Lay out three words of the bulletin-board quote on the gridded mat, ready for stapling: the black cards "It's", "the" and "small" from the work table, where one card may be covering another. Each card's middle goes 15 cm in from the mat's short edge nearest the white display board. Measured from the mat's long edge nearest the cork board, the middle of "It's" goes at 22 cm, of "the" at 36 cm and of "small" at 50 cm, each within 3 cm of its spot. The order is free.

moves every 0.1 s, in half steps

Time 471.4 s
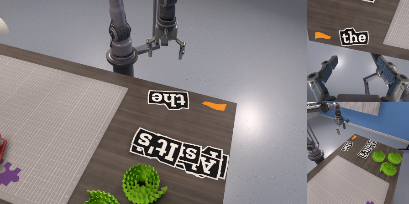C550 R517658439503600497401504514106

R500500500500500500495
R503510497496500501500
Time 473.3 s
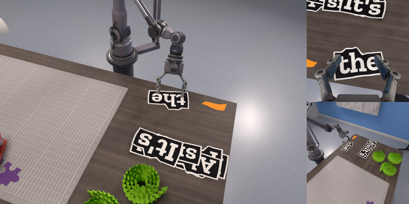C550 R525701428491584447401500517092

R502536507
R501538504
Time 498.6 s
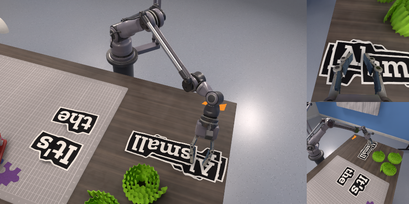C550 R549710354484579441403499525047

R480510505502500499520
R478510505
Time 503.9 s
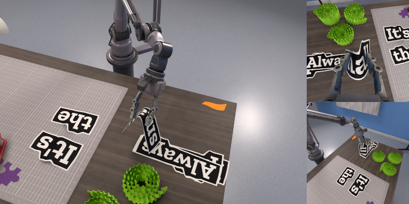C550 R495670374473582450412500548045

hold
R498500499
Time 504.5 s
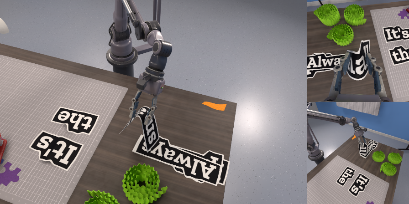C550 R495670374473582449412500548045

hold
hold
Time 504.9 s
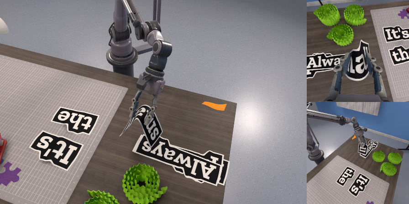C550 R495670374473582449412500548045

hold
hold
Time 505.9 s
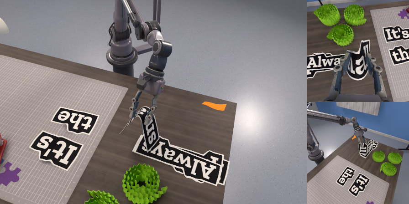C550 R495670374473582449412500548045

hold
R480498522
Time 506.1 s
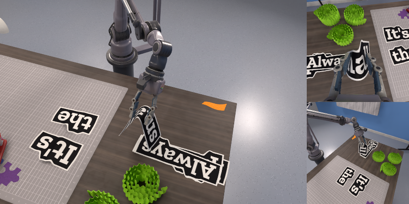C550 R495670374473582449412500548045

R457494546502500501500
R442494563502500499500
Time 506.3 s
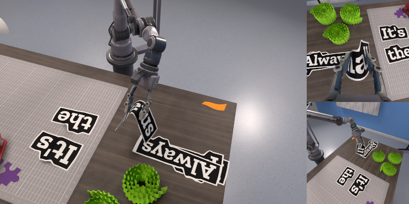C550 R489669380473582450412500548045

R436494570
R430496575502502499500
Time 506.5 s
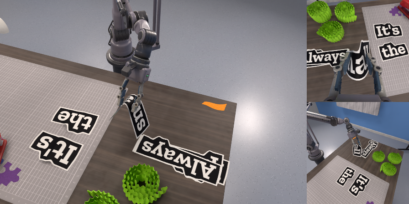C550 R482668388473582450412500548045

R430498575
R432500575504502499500
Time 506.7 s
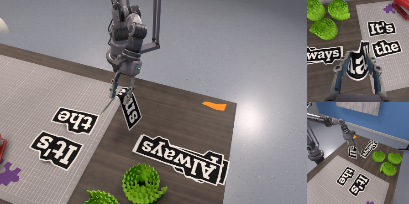C550 R476668394473583451412500548045

R432504575
R430506575
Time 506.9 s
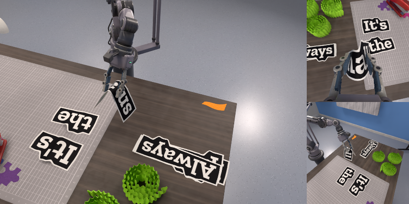C550 R466668404474584452413500549045

R431510573502502499500
R432516571
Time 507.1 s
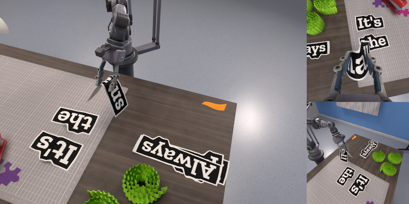C550 R459670412474584453413501549045

R432522569504502501500
R436530562
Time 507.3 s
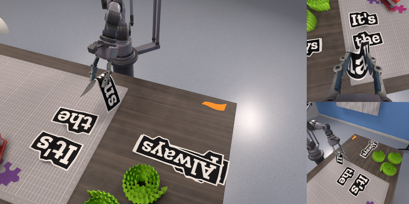C550 R453672418474585453413500549045

R441540552
R447550538
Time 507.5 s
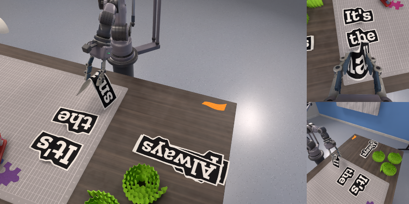C550 R445677425474585454413500549045

R455554523500500500500
R456556517
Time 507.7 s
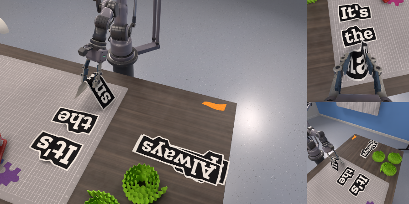C550 R440683427474585454413500549045

R456556517
R456556517
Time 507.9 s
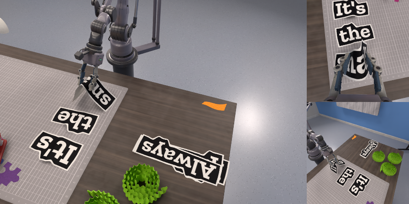C550 R435690429474585453413500549045

R460554516502500501525
R475542510
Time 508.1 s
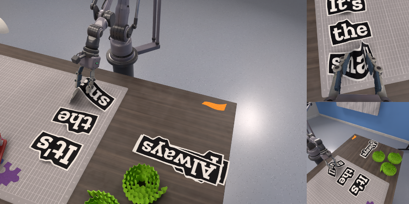C550 R431695430474585454413500549055

R491528504500500500540
R499518502500502500540
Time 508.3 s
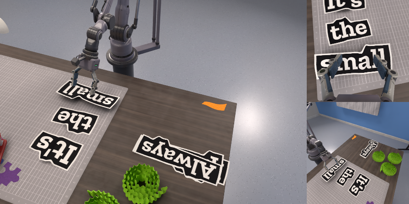C550 R430698430474585454413500549092

R502514501500502500519
hold
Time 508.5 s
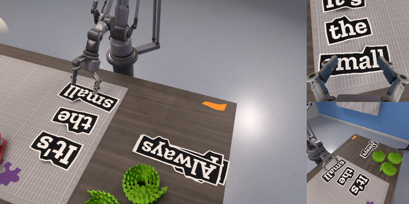C550 R430699430474585454413500550106

hold
R500500500
hold
R500496500
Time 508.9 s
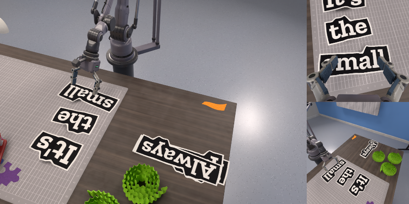C550 R430699430474585454413500550106

R500476500
R500452500
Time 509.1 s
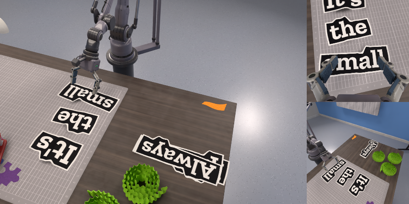C550 R430698430474585454413500550106

R501428502
R501410504
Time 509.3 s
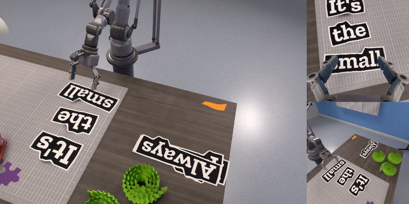C550 R431689430474585454413500550106

R503404505
R502406507
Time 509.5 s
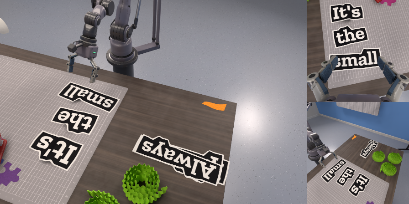C550 R431679431474585454413500550106

R502426507
R503448505
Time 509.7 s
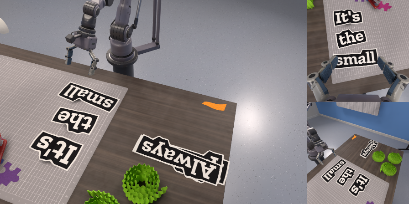C550 R431670432474585454413500550106

R501474502
hold
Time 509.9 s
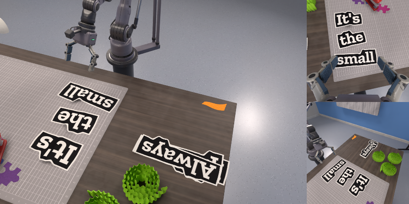C550 R431667432474585454413500550106

R500500500
hold
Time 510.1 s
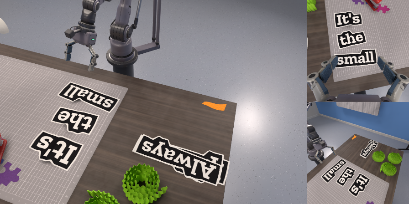C550 R431667432474585454413500550106

hold
hold
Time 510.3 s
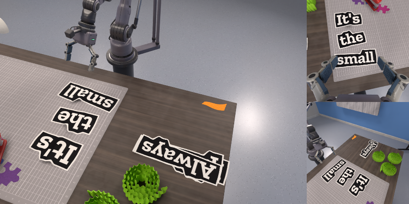C550 R431667432474585454413500550106

hold
hold
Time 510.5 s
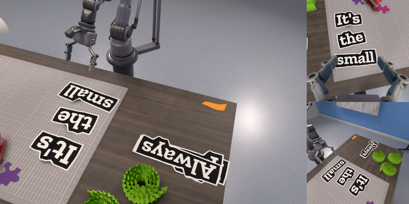C550 R431667432474585454413500550106

hold
hold
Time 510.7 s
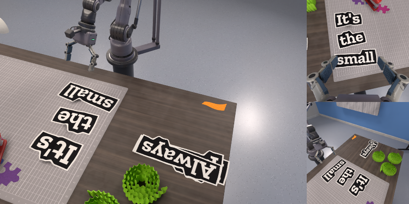C550 R431667432474585454413500550106

done
